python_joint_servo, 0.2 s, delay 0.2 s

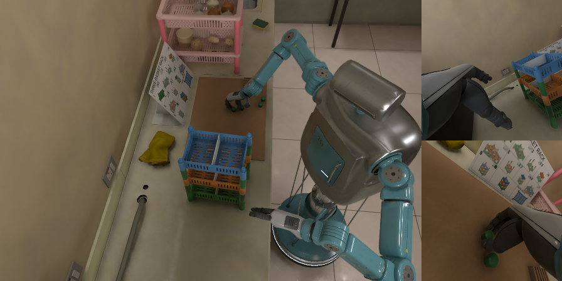R joints 99 104 -136 115 21 -49 96, 290 -560 27, 1 0 -100, 68 -74 1, 25, tips 15 27 124, 21 68 125, 4 66 125. L joints 57 56 -23 113 88 -65 17, 483 201 395, 18 -50 -84, -79 44 -43, 96, tips 16 13 123, 21 -104 125, 4 -107 125. Torso joints 415. Base. Camera 749 546 1418, -16 -56 -81, -93 35 -6
right.servo_j([1.725, 1.820, -2.366, 2.014, 0.372, -0.851, 1.678])
right.gripper.move(0.025)
right.move_thumb(0.015, 0.027, 0.124)
right.move_index(0.021, 0.068, 0.125)
right.move_middle(0.004, 0.066, 0.125)
left.servo_j([1.000, 0.975, -0.393, 1.979, 1.533, -1.133, 0.302])
left.gripper.move(0.096)
left.move_thumb(0.016, 0.013, 0.123)
left.move_index(0.021, -0.104, 0.125)
left.move_middle(0.004, -0.107, 0.125)
torso.move(0.415)
base.move(0.000, 0.000, 0.000)

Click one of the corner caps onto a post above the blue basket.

right.servo_j([1.725, 1.820, -2.367, 2.014, 0.371, -0.851, 1.679])
right.gripper.move(0.005)
right.move_thumb(0.015, 0.030, 0.124)
right.move_index(0.021, 0.063, 0.125)
right.move_middle(0.004, 0.060, 0.125)
left.move_thumb(0.016, 0.012, 0.122)
left.move_index(0.021, -0.105, 0.124)
